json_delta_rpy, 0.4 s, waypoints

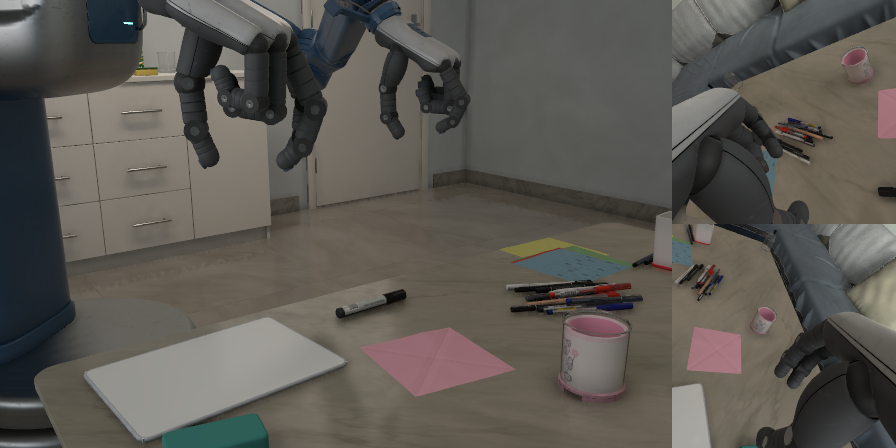R 597 -512 796, -1 8 -100, 99 13 0, 65, tips 22 23 177, 33 111 178, 9 107 178, -14 57 94, -30 56 84. L 747 -49 758, 0 0 -100, -96 29 0, 36, tips 22 -24 171, 23 -102 160, 9 -62 105, -14 -56 94, -30 -55 85. Camera 825 -1174 898, -19 95 -26, 98 19 -2

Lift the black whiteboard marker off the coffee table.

{"right": {"position": {"x": 4.2, "y": 5.1, "z": -4.9}, "rotation": {"roll": 1.9, "pitch": 0.1, "yaw": 3.1}, "grip": 0.26, "thumb": {"thumb_x": 0.0, "thumb_y": 15.6, "thumb_z": 0.0}, "index": {"index_x": 0.0, "index_y": -18.0, "index_z": 0.0}, "middle": {"middle_x": 0.0, "middle_y": -12.9, "middle_z": 0.1}, "ring": {"ring_x": -0.1, "ring_y": 0.0, "ring_z": 0.0}, "little": {"little_x": 0.5, "little_y": 0.1, "little_z": -0.2}}, "left": {"position": {"x": -42.1, "y": -42.6, "z": -75.7}, "rotation": {"roll": -0.4, "pitch": 0.1, "yaw": -8.1}, "grip": 0.18, "thumb": {"thumb_x": 1.6, "thumb_y": -10.6, "thumb_z": -16.7}, "index": {"index_x": 1.0, "index_y": 7.5, "index_z": -3.1}, "middle": {"middle_x": 0.0, "middle_y": 0.0, "middle_z": -0.1}, "ring": {"ring_x": -0.1, "ring_y": -0.1, "ring_z": -0.1}, "little": {"little_x": 0.0, "little_y": -0.1, "little_z": 0.5}}}
